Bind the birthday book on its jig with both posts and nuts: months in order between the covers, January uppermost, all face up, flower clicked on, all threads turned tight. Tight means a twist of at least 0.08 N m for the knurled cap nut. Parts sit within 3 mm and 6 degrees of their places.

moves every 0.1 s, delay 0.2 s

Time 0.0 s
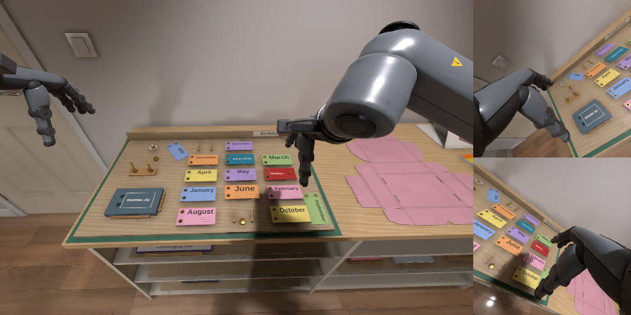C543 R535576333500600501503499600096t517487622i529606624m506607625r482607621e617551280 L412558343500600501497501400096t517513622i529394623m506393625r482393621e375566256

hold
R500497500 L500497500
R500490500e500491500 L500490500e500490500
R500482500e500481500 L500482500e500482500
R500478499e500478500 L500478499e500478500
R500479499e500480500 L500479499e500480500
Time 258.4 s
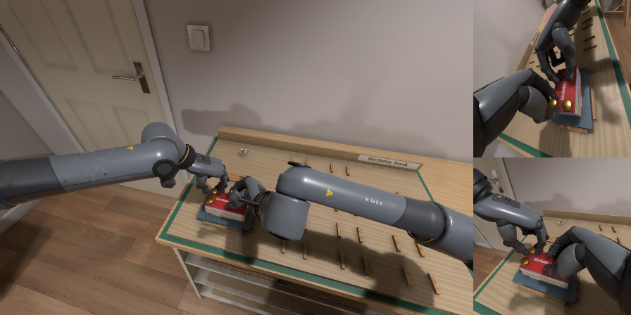C543 R498617335441579516526500597014t517532624i525562624m506562624r487540566e607581283 L484617344499600500403499478011t517467623i525439625m506440624r487460562e388557287

L501499500499544500500r500500497
L501499500500542500500t501491497i500505498m500504498
L500499500500529500500t500497499i500502499m500501499r500500501
L500499500499514500500t500501500i500499500m500499500
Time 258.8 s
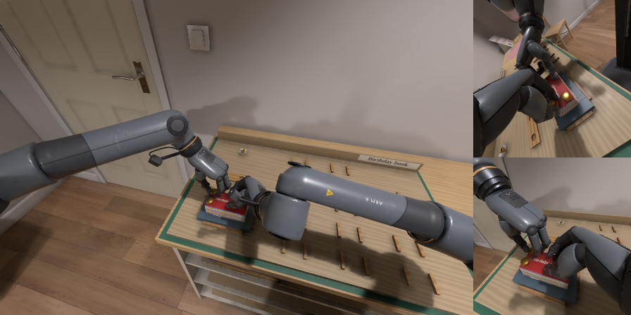C543 R498617335441579516526500597014t517532624i525562624m506562624r487540566e607581282 L484617343500600501409500541011t517467623i525439625m506440624r487460559e397561296

L500499500500507501500t500501500i500498500m500498500
Rm500503502 L500499500500502501500t500501500i500498500m500498500
L500500500500485501500t500502500i500497500m500497500e490494493
L500501500500467500500
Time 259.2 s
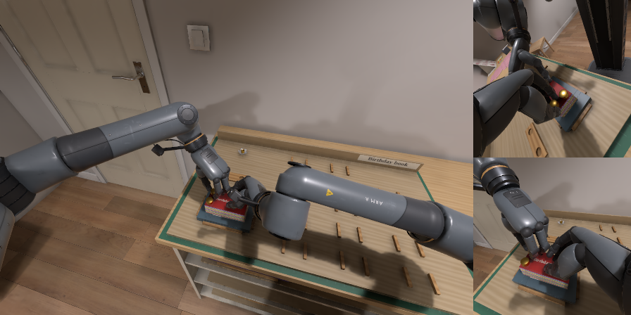C543 R497617335441579516526500597014t517532624i525562624m506562624r487540566e607581282 L484616343500600500420500560015t517470624i525438625m506439624r487460560e403563300

L499500499500459500500
L499500500500457500500
L500501501500456500500m500499500r500500502
L501501500500457500500t500497500i500502500m500502500r500500506
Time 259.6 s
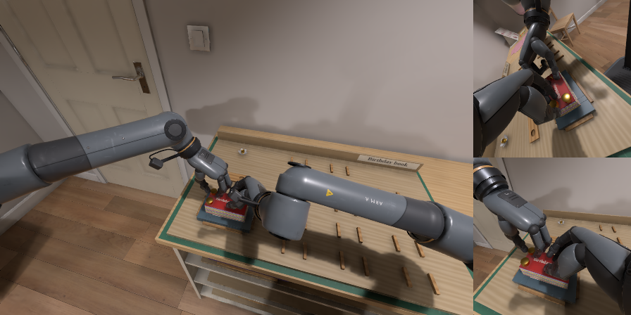C543 R498617335441579516526500597014t517532624i525562624m506562625r487540566e607581283 L484617344499600500401499517019t517471624i525435625m506436624r487460560e395560295

L501501499500457500500t500495500i500505500m500505500r500500506
Rm500503501 L501500500501460500500
L501499500501472499500t500498500i500505500m500505500
L500500500501485499500t501497499i500501499m500501499
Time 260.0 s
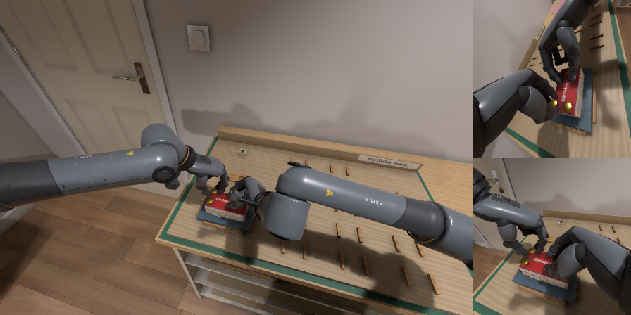C543 R497617335441579516526500597014t517532624i525562624m506562625r487540566e607581282 L484617344499600499408499461016t517470624i525436625m506437624r487460565e388557286

L500500501500492500500t501492498i500502499m500503499r500500499
Lt502486496i500504498m500504498r500500497
L500500500500514500500t502486496i500506499m500505498
L500501500500533500500t502486496i499507498m500506497r500500497
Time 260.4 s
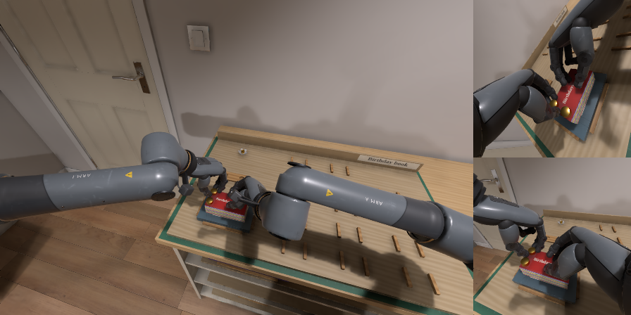C543 R498617335441579516526500597014t517532624i525562624m506562625r487540566e607581282 L484617343500600500424500436013t517469624i525438624m506439625r487460566e387559284

L499501501500542500500r500500497
Rm500502501 L500500501500543500500t501488497r500500497
L500499500500544500500t501488496r500500497
L500499500499544500500
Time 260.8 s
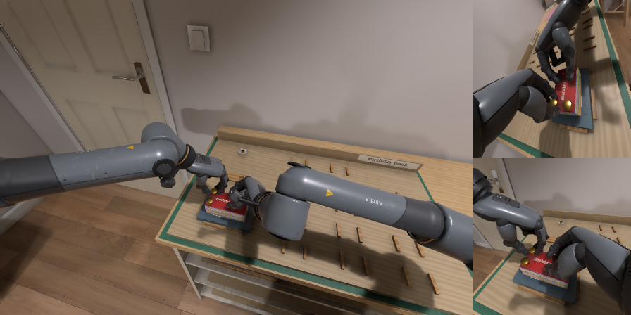C543 R498617335441579516526499597014t517532624i525562624m506563625r487540566e607581283 L484617344499600500405500470011t517467623i525438625m506440624r487460563e388556287

L501500500499544499500r500499497
L501500500500541499500e527507524
L500499500500526500500
L500499500500510501500r500499498
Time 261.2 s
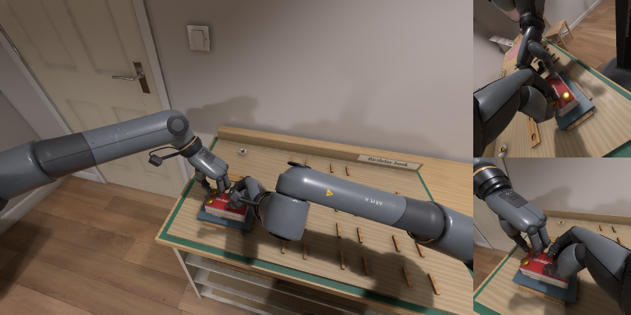C543 R498617335441579516526500597014t517532624i525562624m506562624r487540566e607581282 L484617343500600500406500534011t517467623i525438625m506440624r487460560e397560296

hold
hold
hold
hold
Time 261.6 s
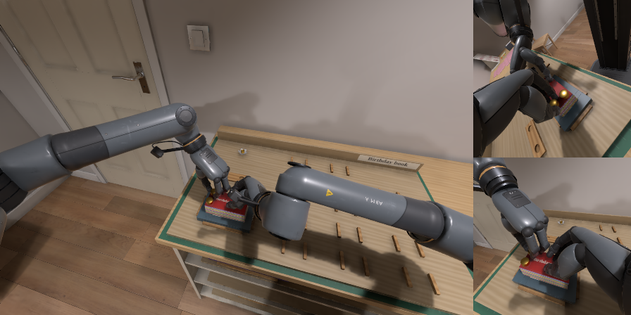C543 R497617335441579516526500597014t517532624i525562624m506562624r487540566e607581282 L484617344500600500416500555011t517467623i525438625m506441624r487458557e401560300

L501499500
hold
hold
hold
hold
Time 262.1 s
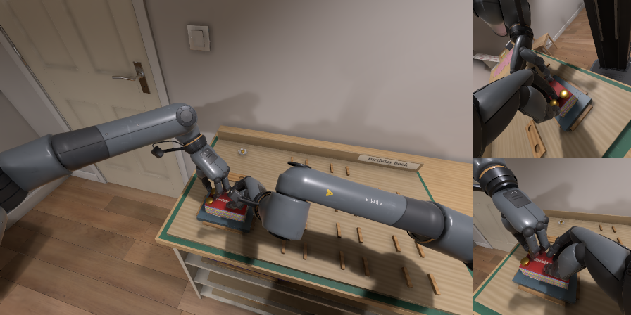C543 R497617335441579516526500597014t517532624i525562624m506562624r487540566e607581282 L484617344500600500416500555011t517467623i525438625m506441624r487458556e401560300

Rm500502502 L500499499500503500500t500489497m500504499r500499500
L500499499500505500500t500495499i500503499m500502499
L501499500500506500500t500501500i500499500m500500499r500501500
L500499500500502500500m500499500r500501500
L500500500500485500500t500501500i500498500m500498500
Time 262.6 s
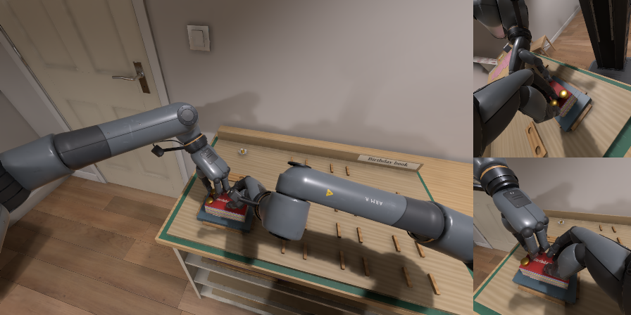C543 R498617335441579516526500597014t517532624i525562624m506562625r487540566e607581282 L484617343500600500418500558012t517468623i525438625m506440624r486457556e402560300

L500500500500467500500t500501499i500497500m500497500
Rm500503501 L500500499500459500500t500502500m500497500
L500501499500457500500e477486478
Rm500503501 L501501500500457500500t500501500
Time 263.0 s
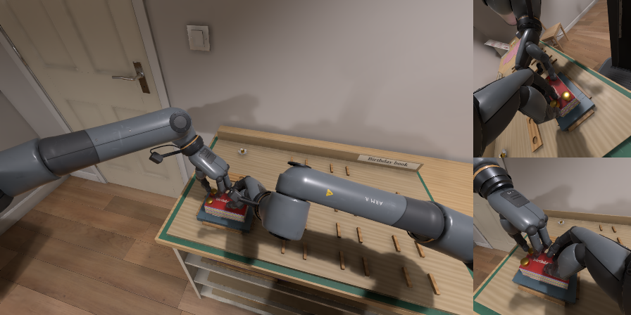C543 R497617335441579516526500597014t517532624i525562624m506562625r487540566e607581282 L484616344500600500405499532017t517470623i525435625m506438624r487458556e398560297

L501501501500457500500t500497500i500503500m500502501r500501510
L501501500500457500500t500494500i500505500m500504501
L501500499501459500500t500495500i499505500
L502499499501472499500t500501500i499506500m500506500
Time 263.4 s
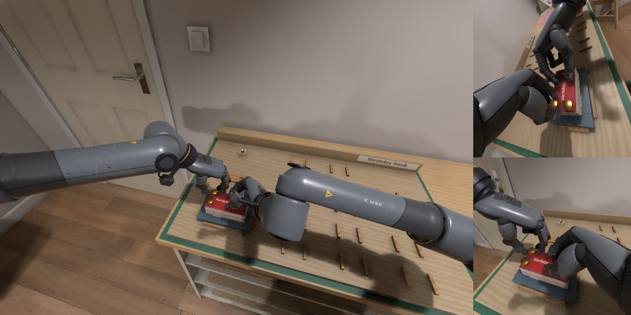C543 R497617335441579516526500597014t517532624i525562624m506562625r487540566e607581282 L484617344499600499405499469018t517471624i525436625m506437625r487460561e389555289

L502500500501485499500t501498499i500502499m500502499
L501501501500492500500t501492498i500502499m500504498
Lt502485496i500502498m500504497r500500497
L500500500500513500500t502483495i500504498m500506497
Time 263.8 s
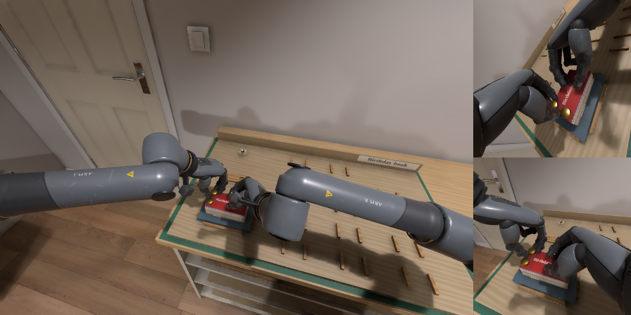C543 R498617335441579516526499597014t517532624i525562624m506562625r487540566e607581282 L485617343500600500422500438014t516471624i525440625m506441626r487459566e387557285

L499500500500531500500i500505499
L500500501500540500500t502486496r500500497
L500500501500542500500i499506498
L500499501500542500500r500500497
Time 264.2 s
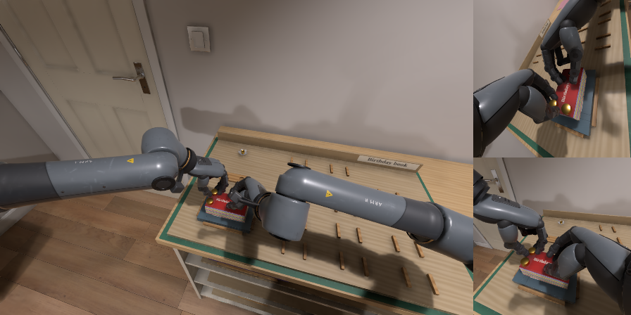C543 R498617335441579516526499597014t517532624i525562624m506562624r487540566e607581282 L484617343499600500408499461011t517468623i525439624m506440625r487459563e388555286

L501499500500543499500
L501499500499544499500r500500497
L501499500499544500500t500489497i500505499
L501499500500532500500t500495499i500502500m500502499r500500499
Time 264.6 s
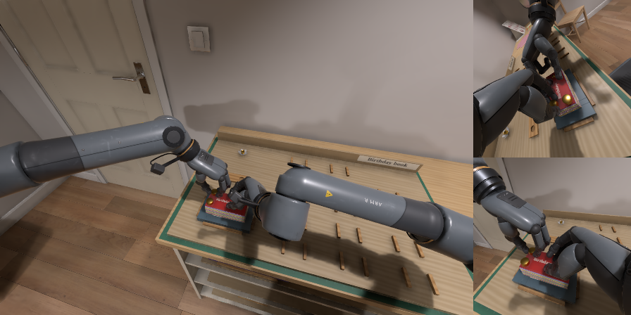C543 R498617335441579516526499597014t517532624i525562624m506562624r487540566e607581282 L484617343500600501403500523011t517468623i525440624m506440625r487459560e394556293

L501499500500516501500t500501500i500499500m500499500r500500502
L500499500500508501500m500498500
Rm500504502 L500499500500505501500t500501500i500498500m500498500
L500500501500489501500t500501499i500497500m500497500
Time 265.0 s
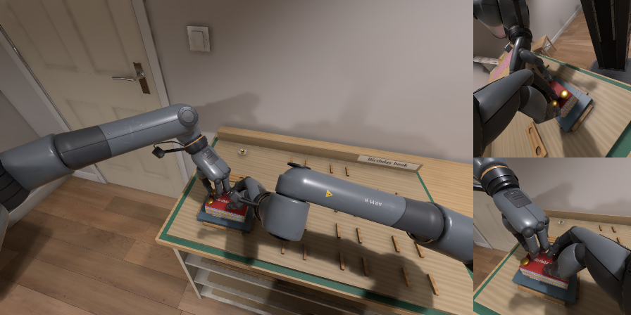C543 R498617335441579516526499597014t517532624i525562624m506562624r487540566e607581282 L484617343500600500419500558014t517470624i525439624m506440625r487459560e402560301

L500501501500470501500e480491485
L499501499500459500500t500501499m500498500
L499500499500457500500
L500501500500457500500
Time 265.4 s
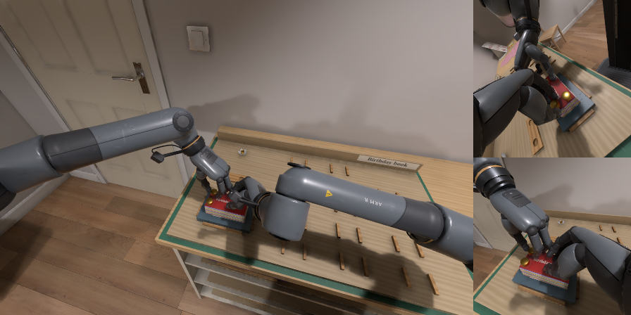C543 R497617335441579516526500597014t517532624i525562624m506562624r487540566e607581282 L484617344499600500406499535019t517472623i525436624m506437625r487459561e399558298

L500501501500457500500t499500501i500501500m500502500r500500506
L501501500500458500500t499497501i500504500m500505500
Re501501500 L501500499501459500500r500500505e490511486
L501500500501469500500t500495500i500504500m500505500
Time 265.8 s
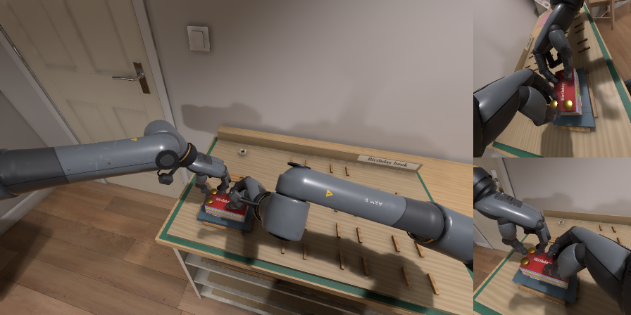C543 R497617335441579516526500597014t517532624i525562624m506563625r487540566e607581282 L484617344499600499404499471019t517472623i525436624m506437625r487460564e390553289

Rm500502501 L500500501501483499500t500499500i500504501m500501500
L500500501500491500500i500504500m500500499
L500501500500493500500i500505500
L500501500500508500500t501492499i500502499m500504499
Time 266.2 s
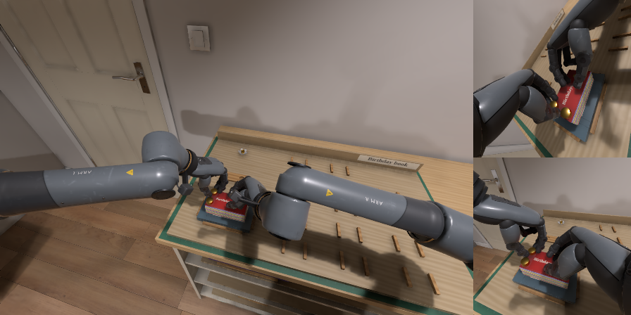C543 R498617335441579516526500597014t517532624i525562624m506563625r487540566e607581283 L485616343500600500422500438014t516471624i525441625m506440625r487459567e387557285

L499501500500527501500t502487497i500503498m500506498r500500497
Rm500501501 L499501501500538501500t502488497
L499500501500541500500t501489497i500504498m500506498
L500499501499542499500t500488496i500506498m500507497r500500497
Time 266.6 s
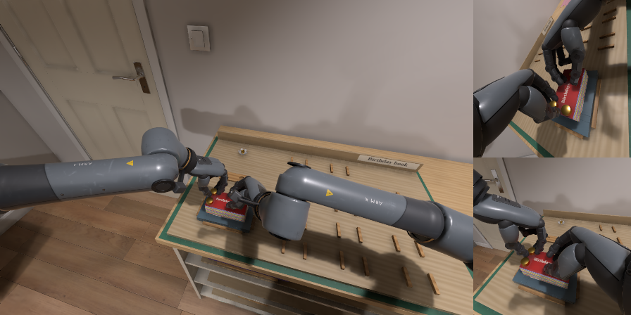C543 R498617335441579516526499597014t517532624i525562624m506563625r487540566e607581283 L484617343499600500410499457012t517469624i525441625m506441625r487459565e387555286

L501499501499543499500t500487496r500500497
L501499501500544499500t500486496i499507498m500508497
L501499501500544500500m500507497r500500497
L501499500499535500500
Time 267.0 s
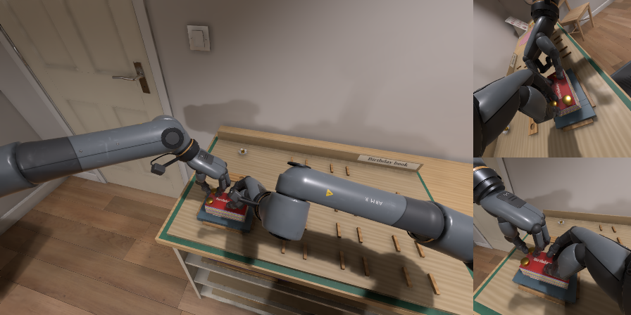C543 R498617335441579516526499597014t517532624i525562624m506562625r487540566e607581283 L484617343500600500402500518011t517469624i525441624m506441625r487459562e393556293

L501499500499517500500r500499497
hold
L500499500
Lt499486496r500499498
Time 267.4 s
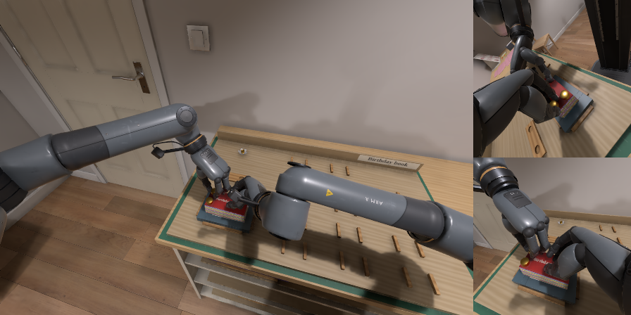C543 R497617335441579516526500597013t517532624i525562624m506561624r487540566e607581282 L484617343500600500416501555011t517469624i525442624m506441625r487459559e401560300

hold
Rm500503502
Lt500488496i500505498
L500499500500502500500t500495499i500502499m500503499
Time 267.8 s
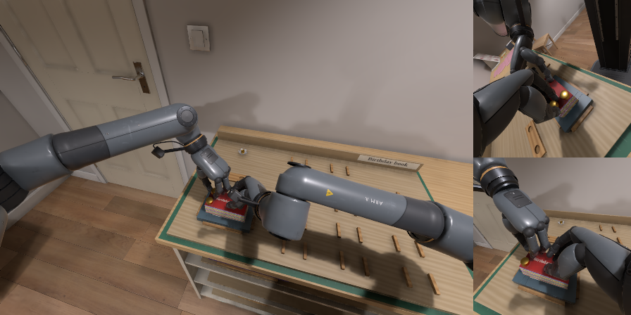C543 R498617335441579516526500597014t517532624i525562624m506562624r487540566e607581282 L484617343500600500416500554011t516469624i525442624m506441625r486458557e402560300

L500499500500505500500t501500500i500499500m500499500
L500499501500506500500t500501500r500500501
L500500501500505500500t500501500i500498500m500498500
L500500500500489500500t499502500i500498500m500498500e493496495
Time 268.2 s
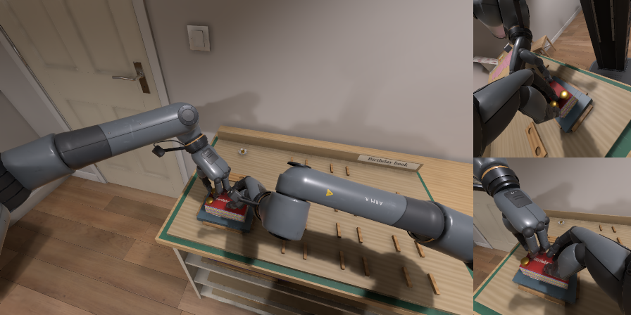C543 R498617335441579516526500597014t517532624i525562624m506562625r487540566e607581283 L484617343500600500419500558014t517471624i525441625m506440625r486458556e402560301

L501500500500470501500t500504500i500496500m500496500
L499501500500460501500
L499501499501457500500i500497500m500497500e475486477
Rm500503501 L500501500501456500500t500499500i500498500m500498500r500501502
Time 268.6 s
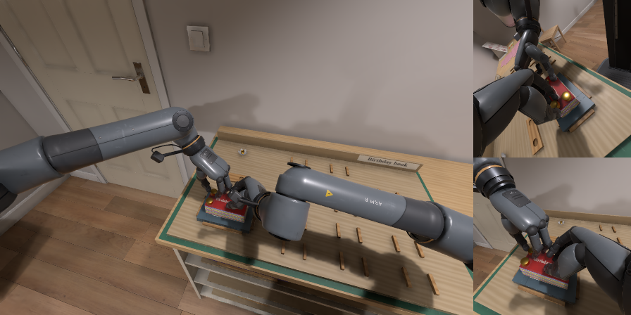C543 R497617335441579516526500597014t517532624i525562624m506562625r487540566e607581282 L484617344499600500406499535020t517474624i525438625m506437625r487458557e399559298

L500500500500457500500t500495499i500502500m500503499r500502510
L500501500500458500500t500492499i500505500m500506499
L501501499501459500500r500501507
L501500499501469499500t500495500i500505500m500505500
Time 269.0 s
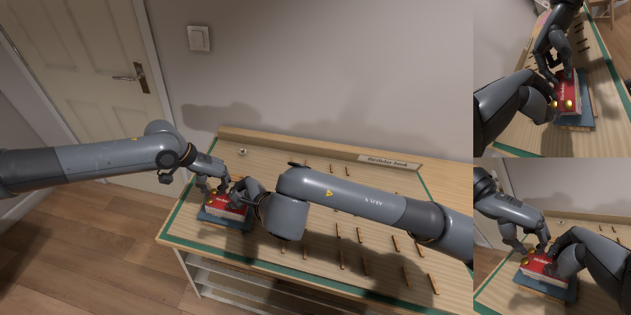C543 R497617335441579516526500597014t517532624i525562624m506562625r487540566e607581283 L484617344499600500404499472020t517473624i525437625m506436625r487460563e390553289

L501500500501483499500t500499500i500501500m500501500
L501500501500491500500t501494499i500503499m500503499r500500499
L501500500500493500500t502488496i500504498m500504497r500500497
L500501500500508500500t502487496i500505498m500505497
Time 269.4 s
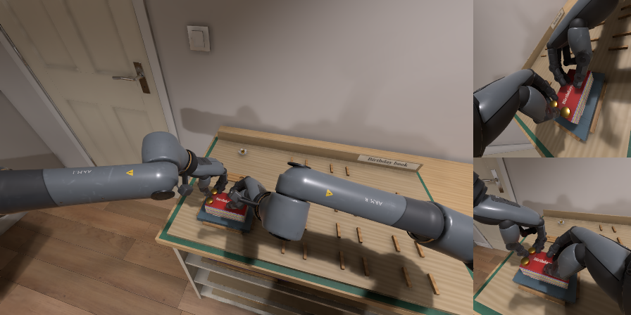C543 R498617335441579516526500597014t517532624i525562624m506562625r487540566e607581283 L485617343500600500422500438014t516471624i525440625m506440625r487460567e387555286

L499501500500527500500t502489497m500505498r500500497
Rm500502501 L499500501500538500500t502491498r500500497
L500500501499541500500t501490497i499506498m500506498r500500497
L500500501499542500500t501488496i499507498m500507497r500500497
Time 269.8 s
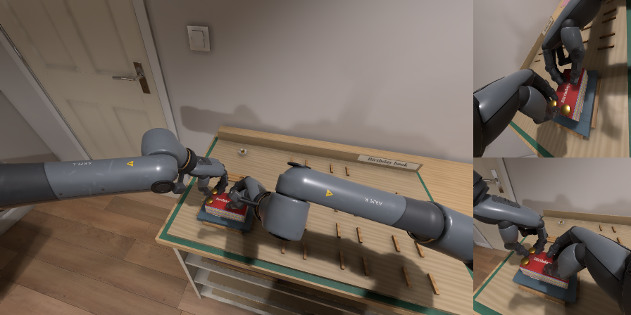C543 R498617335441579516526499597014t517532624i525562624m506563625r487540566e607581283 L484617343499600500413500450012t517468623i525440624m506440624r487460564e387554286

L500499501500543499500t501487496r500500497
L500499500500544499500m500506498
L500500500500545500500r500499497
L501499501499536500500t500493499i500504499m500503499r500500499
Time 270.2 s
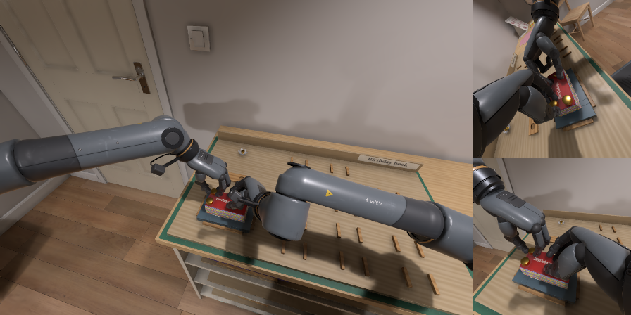C543 R498617335441579516526500597014t517532624i525562624m506562624r487540566e607581282 L484617343500600501402500518011t517469623i525440625m506441624r487460560e393554293

L501499501499520500500t499500500i500501500m500500499r500500501
L500500500500510501500t500501500i500499500m500499500
Rm500502502 L499500499500506501500t500501500i500498500m500498500
L500500500500495501500t500501500i500498500m500497500r500500501e495495497
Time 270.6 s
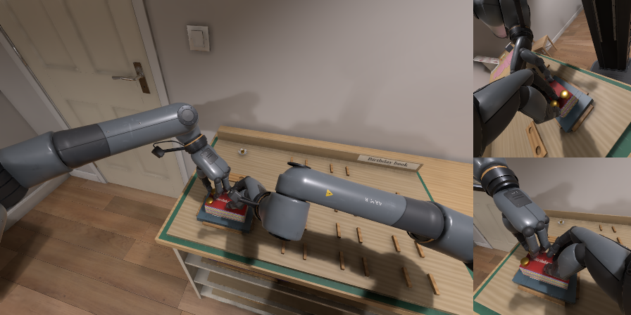C543 R497617335441579516526500597014t517532624i525562624m506562624r487540566e607581282 L484617343501600500417501556013t517470624i525440625m506441625r487460558e402559301

L500500501500475501500t500502500i500497500m500497500
L500500501500461500500t500502499
L499501499500457500500
L499501499500457500500m500499500
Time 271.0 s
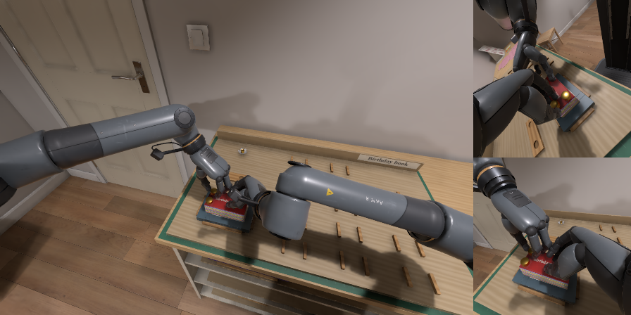C543 R497616335441579516526500597014t517532624i525562624m506562625r487540566e607580282 L484616344499600500408499539019t517472624i525437625m506438624r487460560e400557299

L500500500501457500500t500499500i500499500m500498500r500500503e481484480
L501501500501458500500t499496501i499506500m500505500r500500507
Re500501499 L501500500500459500500m500505500r500500506e489506486
L501500500500465499500t500496501i499506500
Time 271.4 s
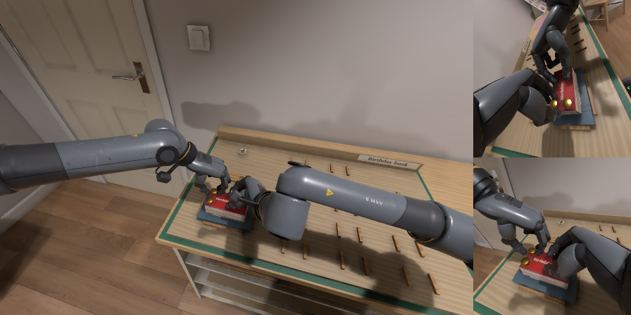C543 R498617335441579516526500597014t517532624i525562624m506562625r487540566e607581283 L484617344499600500403499476020t517473623i525435625m506436624r487460562e390552290

L501500500501478499500t500499500i499507500m500501500
Rm500503501 L500500500501489500500t501496499i500503499m500502499
L500501501500493500500t501490497i500504498m500504498r500500498
L500501501500502500500t502488497i500504498m500505498r500500497
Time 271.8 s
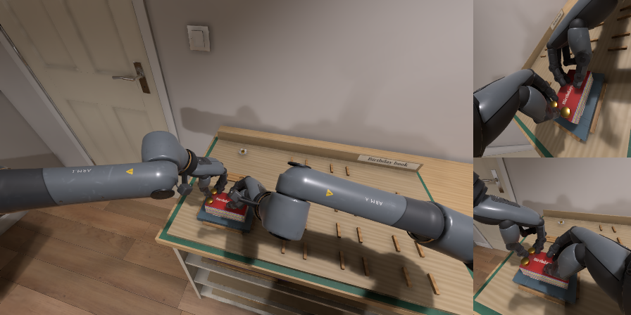C543 R498617335441579516526500597014t517532624i525562624m506562625r487540566e607581283 L485617343500600500420500440014t516471624i525441626m506440625r487460566e387555286

L499501500500521501500m500505498
L499500500500536501500i500505498m500506498r500500497
L499500501500541500500t501489497i499506498r500500497
L500500501499542499500t500487496i499507497m500507497
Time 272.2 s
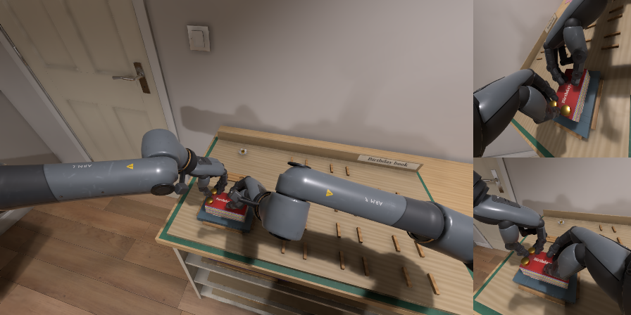C543 R498617335441579516526499597014t517532624i525562624m506562625r487540566e607581283 L484617343499600500412499452012t517469624i525441625m506440625r487460564e387554286

Rm500502500 L500499501499543499500t500486496i499508497r500500497
L500499501499544499500
L501499501500544500500r500499497
L501499500500539500500
